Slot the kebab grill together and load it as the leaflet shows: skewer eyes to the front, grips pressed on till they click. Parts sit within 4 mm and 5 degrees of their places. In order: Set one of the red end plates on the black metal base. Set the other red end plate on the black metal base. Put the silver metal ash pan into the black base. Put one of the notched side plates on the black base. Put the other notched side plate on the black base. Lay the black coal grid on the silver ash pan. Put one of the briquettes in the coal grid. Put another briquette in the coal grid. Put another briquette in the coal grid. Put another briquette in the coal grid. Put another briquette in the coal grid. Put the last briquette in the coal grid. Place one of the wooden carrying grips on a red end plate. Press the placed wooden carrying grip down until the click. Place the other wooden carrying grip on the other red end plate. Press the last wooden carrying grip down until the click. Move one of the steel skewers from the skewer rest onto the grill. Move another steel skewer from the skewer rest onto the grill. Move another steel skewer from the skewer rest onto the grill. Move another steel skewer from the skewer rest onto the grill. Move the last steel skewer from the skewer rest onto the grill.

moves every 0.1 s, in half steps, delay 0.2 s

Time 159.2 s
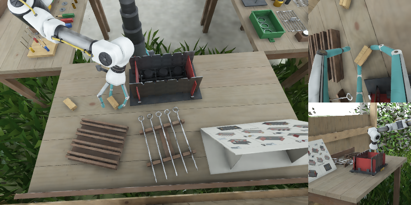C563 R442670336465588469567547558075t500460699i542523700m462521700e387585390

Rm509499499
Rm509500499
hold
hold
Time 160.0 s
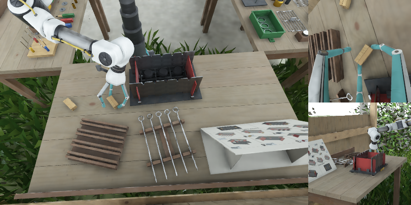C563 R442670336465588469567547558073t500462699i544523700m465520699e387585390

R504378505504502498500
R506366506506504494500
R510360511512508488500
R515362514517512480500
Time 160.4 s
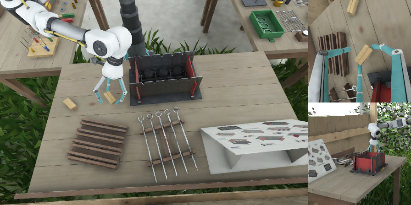C563 R443657336466589469567546558073t500462699i544523700m465520699e384579389

R521378519524514470500
R525400524530518462500
R528426528535522453500e470490508
R530448532537526445500
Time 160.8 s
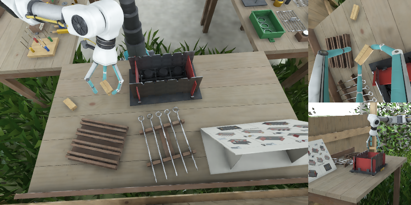C563 R445637338473594477574535558073t500462699i544523700m465521699e382572388

R533472535537528438500
R535490539537530433500
R535508539533530431500
R536520542532530430500
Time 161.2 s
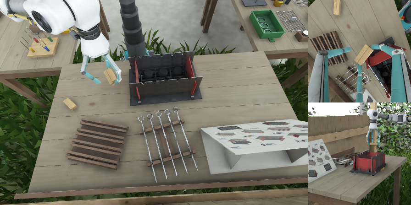C563 R451628344498600498586503552073t500462699i544523700m465520699e377572390

R535530544530530429500
R534534545526530427500
R534536545523530425500
R535536546521530424500
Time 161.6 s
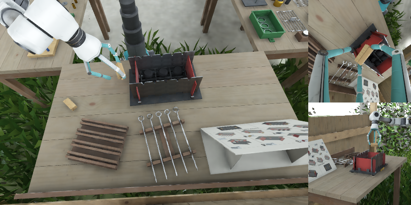C563 R459630351535593513586463534073t500462699i544523700m465520699e366581397

R535534544517530429500
R531532542514528434500
R526526534508522447500
R521522527505518459500
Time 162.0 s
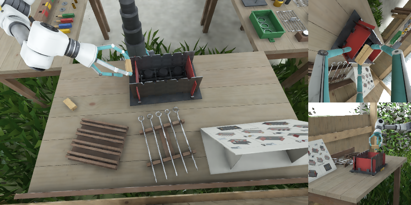C563 R467634358570570515568428515073t500462699i544523700m465520699e354593410

R513512517504512474500
R508506510
hold
hold
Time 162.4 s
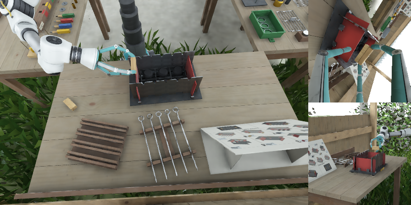C563 R471637362586550509549413505073t500462699i544523700m465520699e348602421

hold
R503510499498498503500
R505522496496496507500
R505532496
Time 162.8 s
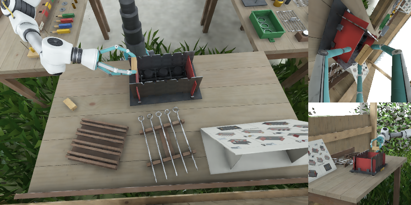C563 R472637362588547508547412504073t500462699i544523700m465520699e348603422

R504532498
R502528501
R499524502
R501524503
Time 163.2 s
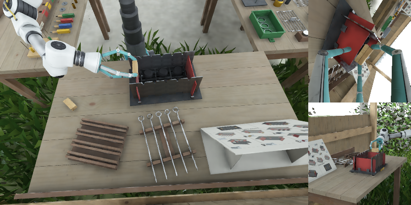C563 R472642361586550509549413507073t500462699i544523700m465520699e349604421

R501522503
R502516504
hold
hold
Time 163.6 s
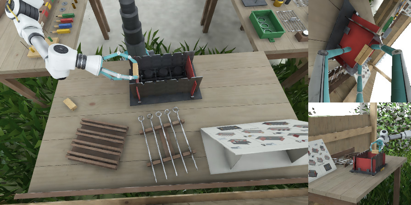C563 R472646361586550509549413507073t500462699i544523700m465521699e350606422

R502498501
hold
hold
hold
Ri505503500m493504501
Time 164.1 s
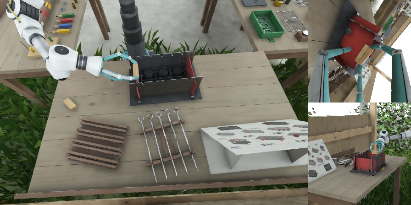C563 R472647361586550509549413507073t500462699i545523700m466521699e350606422

Ri508504500m493505501
Ri508504500m493505500
Ri502502500m493503500
Ri498501500m494502500
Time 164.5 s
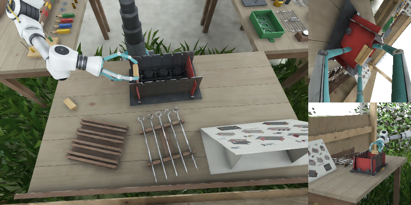C563 R472647361586550509550413507082t500462699i550526700m460525700e351606422

Ri497500500m495502500
Rm497501499
hold
Ri499500500
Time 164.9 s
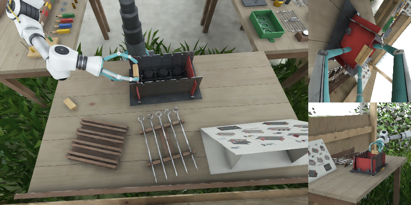C563 R472647361586550509550413507087t500462699i549527700m452528700e350606422

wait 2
R501484503
R501472503
R501460503
R501460503
R502470504
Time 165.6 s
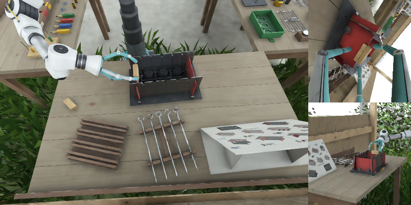C563 R472645361586550509550413507087t500462699i549528700m452528699e350605421

hold
R501490503
hold
hold
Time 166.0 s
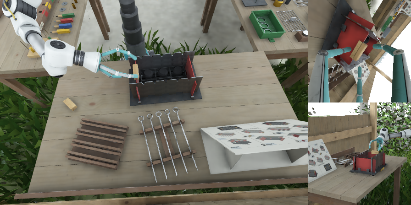C563 R472641361586550509550413507087t500462699i549528700m452528699e349603421

hold
R502494504498500508500t500503500i498499499m503498500
R504492505498500515500t500505500i493497499m507496500
R505486503498500527500t500505500i490495500m511494500
R506486506498500536500t500504500i489494500m510494500
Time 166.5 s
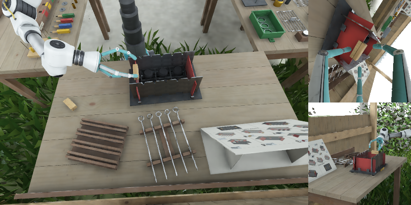C563 R472640361586550509550414507086t500463700i548527700m452528699e349603421

R507482504495500544500i490494500m510494500
R509482505495500548500i490494500m510494500
R509480505496500551500t500503500i498499500m503498500
R509480505495502553500t500507499i493496499m506496499
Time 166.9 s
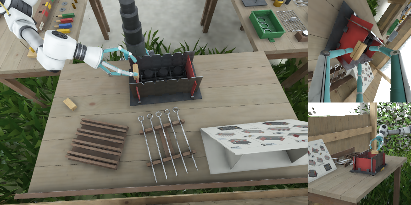C563 R472640361577564508563423508062t500468700i535520699m465520699e350597415

R509480505495502553500t500499500i497498500m503498500
R507480504495502553500t500500499i496497500m505498500
R510482503495500553500t500496501i500500501m500500501
R510482503495500553500
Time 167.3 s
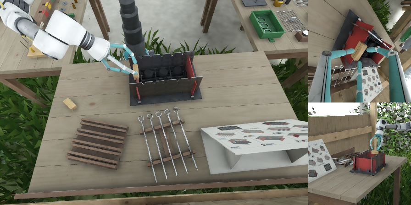C563 R472638362557582506582443509048t500473699i528516699m473516699e357590406

R511484504495500553500
R510484503496502551500
R509484505497502549500
R509486505496500546500
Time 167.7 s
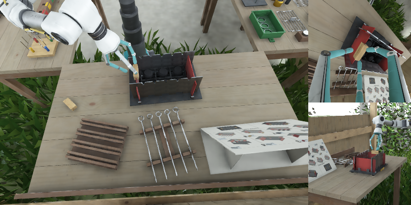C563 R472637362532595503594468510050t500469700i528516700m473515700e369584396

R509488505497500537500
R507490504497500528500
R502492504497500517500
R501494503
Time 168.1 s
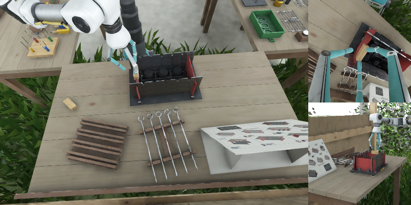C563 R471636362508600501599492510050t500469700i528516700m473515700e383579390

hold
R501498503499500502500
hold
hold
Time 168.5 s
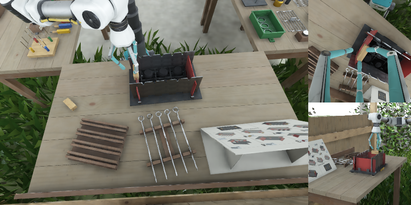C563 R471635362501600500599499510050t500469700i528516700m473515700e387577388

R502504504
R502512504
R502520504500498500500
R501524503
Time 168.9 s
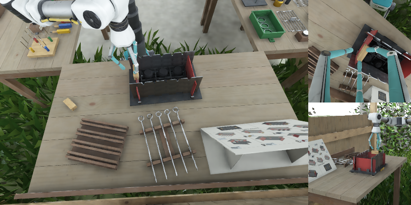C563 R471635362500600500599500510050t500469700i528516700m473515700e387577388

R501526503
R501526503
R500534504i499500500
R499542502
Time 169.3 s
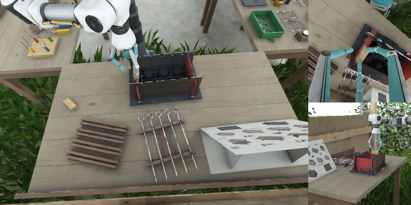C563 R471638362500600500599500511050t500469700i528516700m473515699e387579388

R499548502m501502501
R496554502i500502502m501503502
R495554501m501504502
R495554501i499504504m501505503
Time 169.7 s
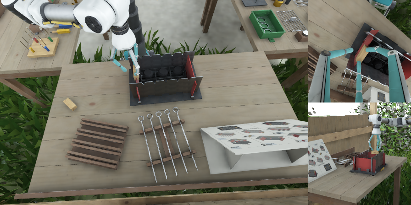C563 R472639362502600499599498511049t500469700i527514697m472513698e387579389

Rm502506504
Ri500505506m502507505
Ri500506506
Ri500506506m502508505
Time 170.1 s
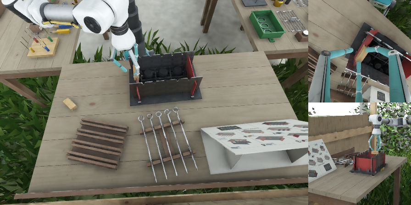C563 R472639362503600499599497511049t500469700i527513696m472513697e386580389

R496550500i500507506m502509505
R497536501i500507506m503509505
R497518501i500507506
R499492502502500508500m503508504
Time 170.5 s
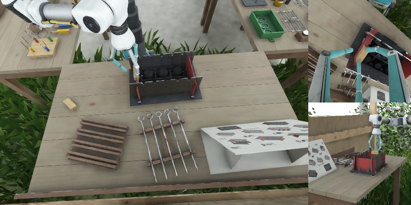C563 R472639362504600499599496511049t500469700i527514698m472513698e386580389

R499466502
R496442502500498507500m502506501
R490422501499496506500i500501500m500502500
R472420497497492510500i500496497m499495497e492450493
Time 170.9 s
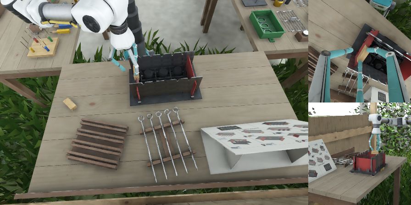C563 R471637362501600501599499511052t500469700i527519703m474520703e387579389

R451438489496488514500i500495496m498494497e480436495
R424464479496480523500m498495498e466422499
R401488472495474527500e456428504
R383510466492468533500e445436511
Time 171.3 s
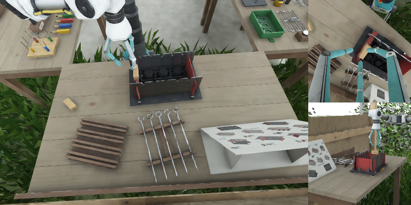C563 R467627361497600499599503514050t500469700i527517701m474518700e386572387

R372526464491466534500e439456517
R368540464489464535500e439474520
R368550464487464534500e440490523
R370556465484466535500
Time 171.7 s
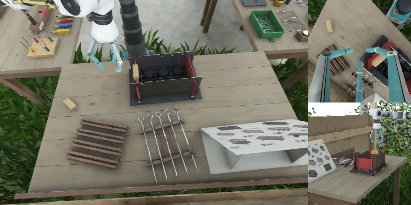C563 R450626355482598494594519529050t500469700i527516699m473516700e379561388

R371558466482466534500
R371560466481466533500
R370562468482466531500
R370562468480466530500
